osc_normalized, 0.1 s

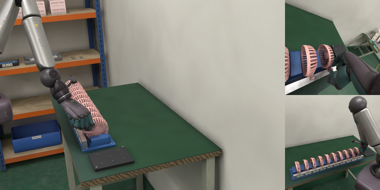R 340 -240 844, -1 5 -100, 41 -91 -5, 6, tips 17 32 107, 18 63 108, 7 43 74, -10 40 64, -21 39 59. Base. Camera -249 -1376 1408, 58 74 -32, 77 -63 -5

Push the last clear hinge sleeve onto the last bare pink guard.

[-0.011, 0.003, 0.069, 0.000, 0.000, 0.000, 0.88, 0.000, 0.000, 0.000, 0.000, 0.000, 0.000, 0.000, 0.000, 0.000, 0.000, 0.000, 0.006, 0.000, 0.000, 0.000, 0.000, 0.000, 0.000]
